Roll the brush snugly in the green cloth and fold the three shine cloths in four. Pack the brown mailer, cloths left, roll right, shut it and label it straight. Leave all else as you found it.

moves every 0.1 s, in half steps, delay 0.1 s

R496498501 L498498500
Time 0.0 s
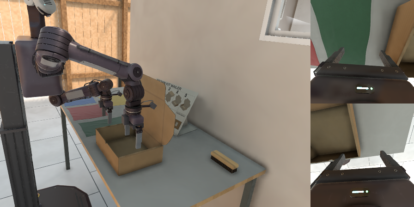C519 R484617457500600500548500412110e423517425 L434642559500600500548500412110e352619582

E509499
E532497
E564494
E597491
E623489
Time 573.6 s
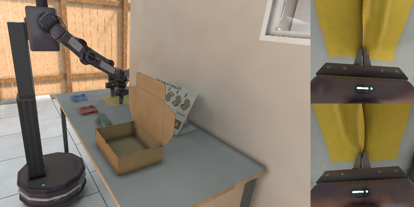C519 R437661684495600509585499552004e389559624 L412661726505600492415500448003e347551718

hold
L490500497
R494504494
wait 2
R494502494 L490502497
hold
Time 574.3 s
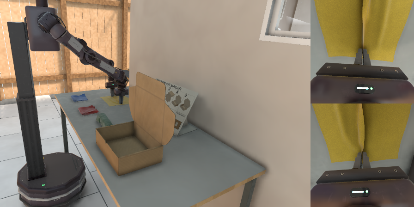C519 R437661684495600509585499552004e389559625 L412661726505600492415500448003e346551718

hold
hold
L490500497
hold
R494504494
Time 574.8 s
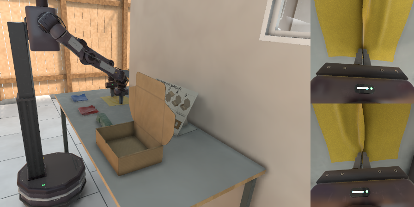C519 R437661684495600509585499552004e389559624 L412661726505600492415500448003e346551718

L490502497
R494502494
hold
hold
hold
L490500497
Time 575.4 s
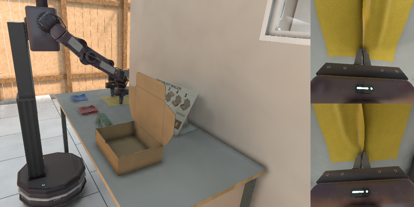C519 R437661684495600509585499552004e389559625 L412661726505600492415500448003e347551717

R494504494
hold
L490502497
R494502494
hold
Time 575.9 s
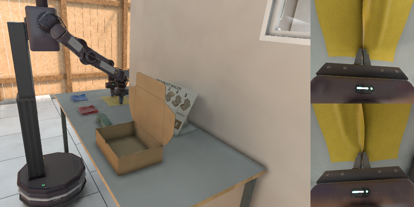C519 R437661684495600509585499552004e389559625 L412661726505600492415500448003e347551718

hold
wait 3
R494504494 L490500497
hold
hold
R494502494 L490502497
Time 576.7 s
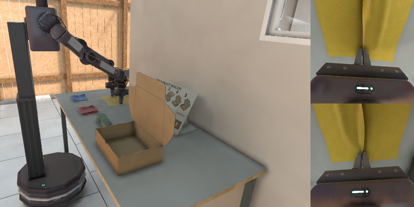C519 R437661684495600509585499552004e390559625 L412661726505600492415500448003e346551718

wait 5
R494504494
hold
hold
R496494495 L494490499499500497500
R497484494502502501500 L492482498
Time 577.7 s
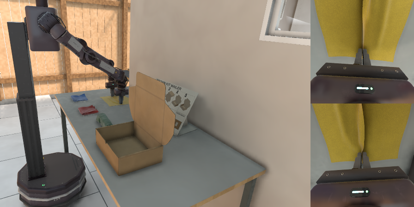C519 R437661684495600509585500552002e389559624 L412661726506599492415501448002e345552720

R497474496504502502495 L489474499
R497470496503500499500 L490468497499500497500
R498468495504500497500 L492466498498500495500
R500468496505500498500 L496466500498500495500
R506466501508500498500 L503468504499500493500
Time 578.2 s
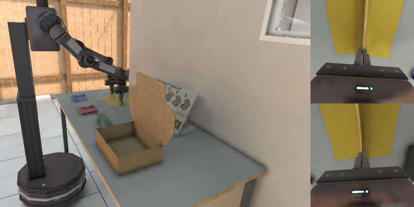C519 R438654684496599512586497552002e388564617 L411653726509599491415503448002e335555730

R510466503509500496500 L508466507500500491500
R513466505509500496500 L511466508499500488500
R514464508509500496500 L515464510499502488500
R518462510510500494500 L517464511501500489500
R519464510511500492500 L518462512501500489500
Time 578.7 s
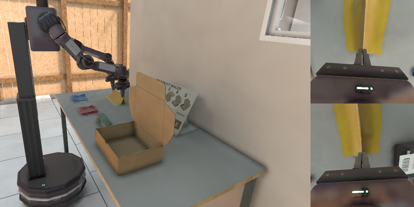C519 R442644686500598521585489551002e387566613 L416644729519598491415512448002e329554737

R521462511513500489500 L518462512504502484500
R522460510513498484500 L519460515507502479500
R523458512514498483500 L521458516508500477500
R525456513515500481500 L524456515510500478500
R523462512518500480500 L522464514510500478500
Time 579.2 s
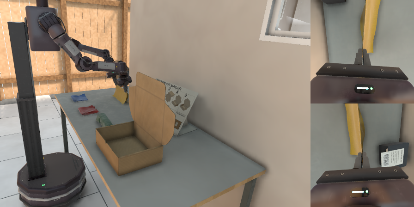C519 R448633690513593534582471549002e387568607 L422633733537593496418530451002e322554743

R519472508518498480500 L518472512510502478500
R512484504515498481500 L511482508510502478500
R506492501512500482500 L504492505511500479500
R501498498512500482500 L497500501512500482500
R499502497510500481500 L496502500510500481500
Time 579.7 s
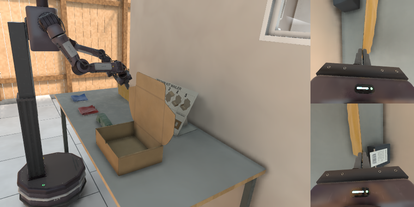C519 R452630692528584546575451545002e383571597 L425629735554584503426550455002e313555746

R497508496510502482500 L496508500510498482500
R494512494509502484500 L495512497510498485500
R492514493509500484500 L493514496510500485500
R493512492508500486500 L491514495509500487500
R494508494 L493506496
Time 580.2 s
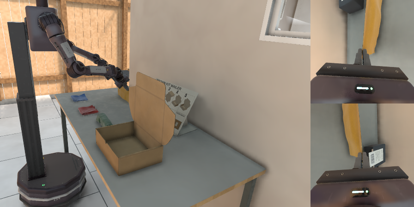C519 R450633691540575553567437540002e379573589 L424632734566575510434563460002e306557747

R497502496
hold
hold
hold
hold
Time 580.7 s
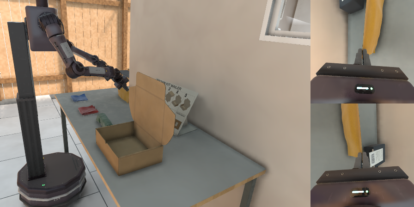C519 R450633691540575553566436540002e379573588 L424633734566574511434564460002e306558747

hold
hold
hold
hold
hold
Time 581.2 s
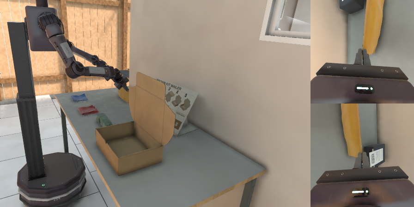C519 R450633691540575553566436540002e379573588 L424633734566574511434564460002e306557747

hold
hold
hold
hold
R497498496501500498500
R494502494502500496500 L493502496502500496500
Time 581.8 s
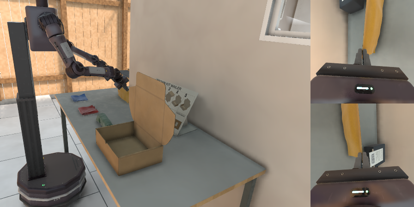C519 R450633691540575553566436540002e379573588 L424633734566574511434564460002e306557747

R486504492503500495500 L486506492503500495500
R482506490506500494500 L482508490504500493500
R482508488507500492500 L483508489505500491500
R482508488505498491500 L482512488507500492500
R481510490505498491500 L482512488506500494500
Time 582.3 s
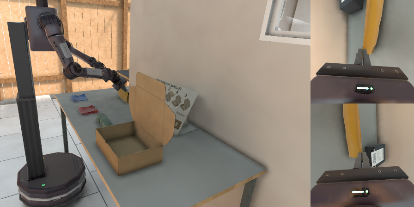C519 R446635689544570556562431537002e376574583 L420635732570570513438569462002e302559746

R481512490505500491500 L482514488504500493500e494502499
R479516489503500495500 L480516487503500495500
R478516486503500495500 L480516487503500495500
R478518486 L478518486503500495500
R478520486502500496500 L478520486
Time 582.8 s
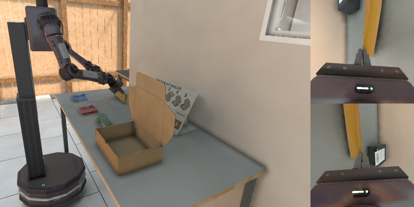C519 R441639686548566558558427536002e372575579 L415640729574566515442573465002e299560745

R478522486505500496500 L476522485504498497500
R478522486 L478520486505498496500
R478520486502502496500 L476520485502500496500
R478520486503500495500 L478520486502500496500
R475522487503500495500 L477522488502500496500
